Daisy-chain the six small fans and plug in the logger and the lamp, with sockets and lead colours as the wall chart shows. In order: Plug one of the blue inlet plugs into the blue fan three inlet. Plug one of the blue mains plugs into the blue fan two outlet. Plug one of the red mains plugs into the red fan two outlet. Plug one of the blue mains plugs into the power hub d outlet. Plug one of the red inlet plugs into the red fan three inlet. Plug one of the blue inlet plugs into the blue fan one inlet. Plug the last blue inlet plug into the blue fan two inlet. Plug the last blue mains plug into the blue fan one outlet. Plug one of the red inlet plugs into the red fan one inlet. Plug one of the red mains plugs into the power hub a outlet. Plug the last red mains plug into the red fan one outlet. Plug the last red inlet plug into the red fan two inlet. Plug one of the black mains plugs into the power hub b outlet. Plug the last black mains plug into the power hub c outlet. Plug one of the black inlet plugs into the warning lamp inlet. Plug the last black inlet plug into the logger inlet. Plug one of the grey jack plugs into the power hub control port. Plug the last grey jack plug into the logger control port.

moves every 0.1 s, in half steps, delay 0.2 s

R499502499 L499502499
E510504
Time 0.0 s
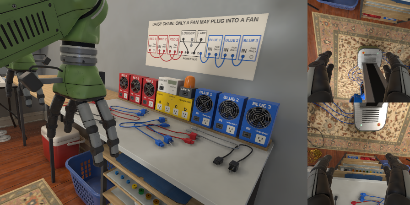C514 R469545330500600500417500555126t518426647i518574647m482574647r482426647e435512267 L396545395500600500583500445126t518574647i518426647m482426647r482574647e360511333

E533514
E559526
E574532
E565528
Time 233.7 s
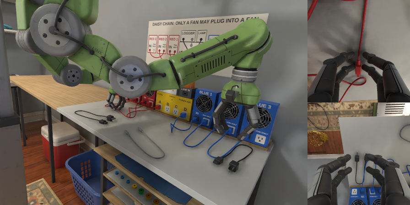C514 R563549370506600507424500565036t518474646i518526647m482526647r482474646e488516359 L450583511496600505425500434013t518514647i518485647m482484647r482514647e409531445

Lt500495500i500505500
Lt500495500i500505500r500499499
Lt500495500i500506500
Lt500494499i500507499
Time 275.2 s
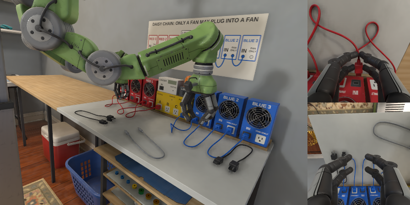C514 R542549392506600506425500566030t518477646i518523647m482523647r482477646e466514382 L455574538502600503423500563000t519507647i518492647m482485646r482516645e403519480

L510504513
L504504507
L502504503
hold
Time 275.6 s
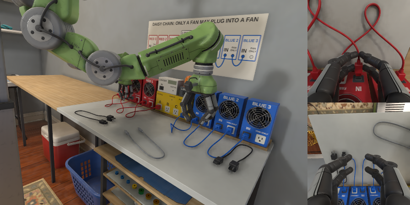C514 R542549392506600506425500566030t518477646i518523647m482523647r482477646e466514382 L459575542502600503424500565000t519507647i518491647m482485646r482516645e406517483

L498500501
hold
hold
hold
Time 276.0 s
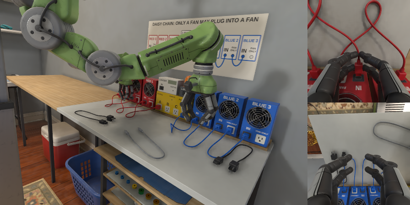C514 R542549392506600506425500566030t518477646i518523647m482523647r482477646e466514382 L459575543503600503424500565000t519507647i518491647m482485646r482516645e406517483

L502502503501502497500
L506504510
L508504514500502500500
L510502513
L508502509
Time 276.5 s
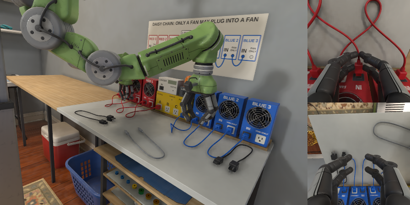C514 R542549392506600506425500566030t518477646i518523647m482523647r482477646e466514382 L460575544504600504425500566000t519507647i518491647m482485646r482516645e407516485

L506502506
L503500505
L503500505
hold
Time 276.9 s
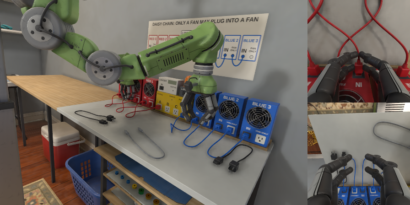C514 R542549392506600506425500566030t518477646i518523647m482523647r482477646e466514382 L462575546503600503425500566000t519507647i518491647m482485646r482516645e408515486

hold
hold
L504500507
L507498512
L510498513
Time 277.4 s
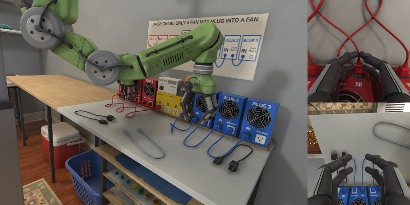C514 R542549392506600506425500566030t518477646i518523647m482523647r482477646e466514382 L462576546503600503425500566000t519507647i518491647m482485646r482516645e409514487

L511498514
L512498516
L512500516
hold
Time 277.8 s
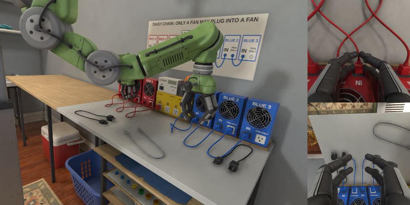C514 R542549392506600507425500566030t518477646i518523647m482523647r482477646e466514382 L463576548503600503425500566000t519507647i518491647m482485646r482516645e411512489

hold
hold
hold
L504500507
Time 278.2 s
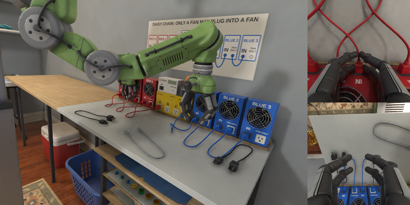C514 R542549392506600507425500566030t518477646i518523647m482523647r482477646e466514382 L464575548503600503425500566000t519507647i518491647m482485645r482516645e411512489

L498498501
L496500498
L495500496
hold
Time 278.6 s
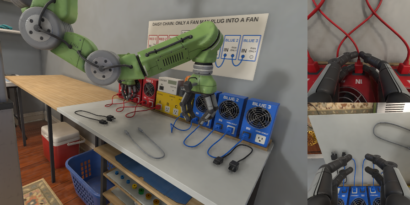C514 R542549392506600506425500566030t518477646i518523647m482523647r482477646e467514382 L463575548503600503425500566000t519507647i518491647m482485646r482516645e410513488

hold
hold
hold
R489502505502502499500t500497500i500503500m500503500r500497500 L497500499t500472482i500538473m500536479r500464479
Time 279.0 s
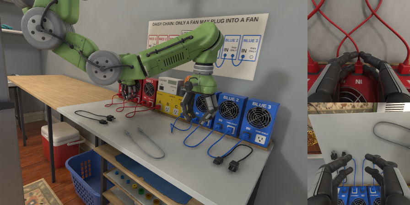C514 R542549392506600506425500566030t518477646i518523647m482523647r482477646e466514382 L463575548503600504425500566000t519507647i518491647m482485646r482516646e410514487

R477504516502506499500 Lt500489492i500519488m500519491r500480491
R470510539500514500500 L498500501t500510498i500494498m500498499r500501499
R469512565500522500500m500501500 Lt500517500i500484500m500491501r500509501
R477514593502530499500 Lt499519501i500481501m500490501r500510501
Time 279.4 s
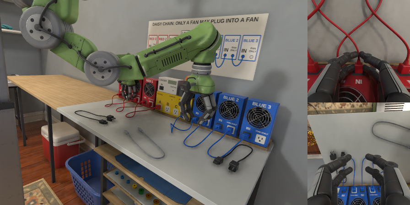C514 R540550395506600507427500568035t518474646i518525647m482526647r482475646e463516383 L463575548503600503425500566001t519508647i518491646m482484646r482516646e410513488

R482516614503536498500 L500502500t499512501m500490501r500509501
R474516623503540498500e505514527 Lt500504500i500494500m500492501r500504500
R457516622503540498500 Lt500499500i500499500m500492501r500501500
R439516616503538498500 Li500502500r500499500
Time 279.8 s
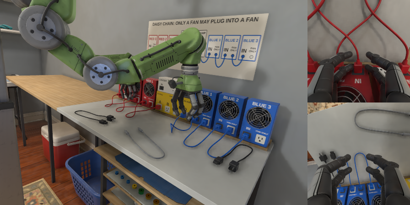C514 R535552415508599506444500583036t518474646i518526647m482526647r482474646e463520387 L463575548503600504425500566037t518526647i518474647m482477646r482526646e410513488

R427512612503536498500 L498502497
R418512604503536498500 L495492491i500501500m500493501
R409512597503536498500 L489480486
R400512586502534499500e480500517 L471458480m500496501e496502493
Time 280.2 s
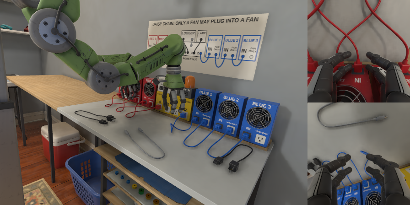C514 R523555438511599503468501595036t518474646i518526647m482526647r482474646e459524392 L463575548504600504425500566034t518525647i518475647m482474646r482526646e409514487

R392512577502534499500 L452442478m500502500
R385512565502536499500 L423442481m500504500
R382514556504536500500 L398456487500500500500m500505499
R379512543503536501500 L384468493500500500500
